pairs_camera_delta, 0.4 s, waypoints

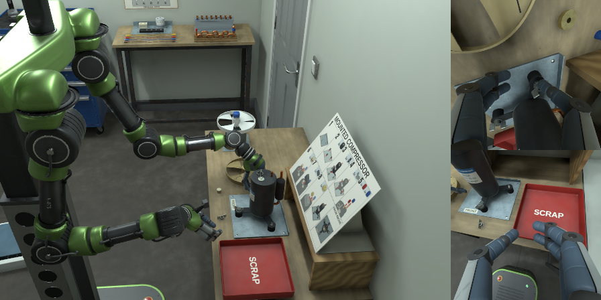R -38 266 1397, 66 44 61, 34 55 -76, 23, tips 0 -20 145, 12 19 147, -12 19 147. L 140 159 1740, 20 91 35, 94 -8 -33, 44, tips 0 28 145, 12 -33 146, -12 -33 146. Base. Camera 2017, 1 -81 -59

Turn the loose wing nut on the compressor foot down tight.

R: position x=+0 y=+0 z=+0 thumb thumb_x=+0 thumb_y=+0 thumb_z=+0 index index_x=+0 index_y=+0 index_z=+0 middle middle_x=+0 middle_y=-1 middle_z=+0 | L: position x=+4 y=+15 z=-21 rotation rx=+0.0 ry=+0.0 rz=-0.1 grip=+9 thumb thumb_x=+0 thumb_y=+9 thumb_z=+1 index index_x=+0 index_y=+0 index_z=+0 middle middle_x=+0 middle_y=+0 middle_z=+0 | base forward=+0 left=+0 turn_left=+0.0
